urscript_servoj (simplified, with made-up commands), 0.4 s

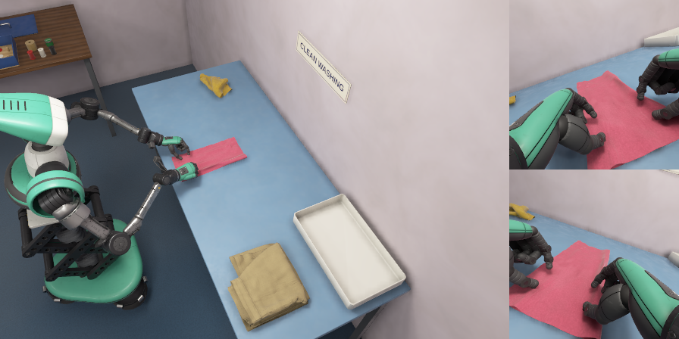R joints 36 29 -38 103 17 -46 51, 609 -58 825, 31 41 -86, 94 0 34, 17, tips 15 24 124, 15 69 126, 6 44 74, -10 40 66, -22 39 59. L joints 62 44 -73 102 12 -41 85, 611 55 824, 32 -40 -86, -94 -1 -35, 17, tips 15 -24 125, 15 -69 125, 6 -44 74, -10 -40 66, -22 -39 59. Torso joints 206. Base. Camera 352 -1274 2320, 28 57 -77, 91 -42 2
right: servoj([0.6196, 0.5091, -0.6588, 1.7956, 0.2913, -0.8114, 0.8920])
right: rq_move(210)
right: set_thumb([0.015, 0.024, 0.124])
right: set_index([0.015, 0.069, 0.126])
right: set_middle([0.006, 0.044, 0.074])
right: set_ring([-0.010, 0.040, 0.066])
right: set_little([-0.022, 0.039, 0.059])
left: servoj([1.0895, 0.7609, -1.2755, 1.7870, 0.2157, -0.7120, 1.4921])
left: rq_move(209)
left: set_thumb([0.015, -0.024, 0.125])
left: set_index([0.015, -0.069, 0.125])
left: set_middle([0.006, -0.044, 0.074])
left: set_ring([-0.010, -0.040, 0.066])
left: set_little([-0.022, -0.039, 0.059])
set_torso([0.206])
set_base([0.000, 0.000, 0.0000])

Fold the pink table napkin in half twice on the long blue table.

right: servoj([0.6170, 0.5075, -0.6595, 1.7940, 0.2880, -0.8089, 0.8927])
right: rq_move(209)
right: set_little([-0.021, 0.039, 0.059])
left: servoj([1.0843, 0.7554, -1.2753, 1.7814, 0.2083, -0.7104, 1.4947])
left: rq_move(208)
left: set_little([-0.021, -0.039, 0.060])
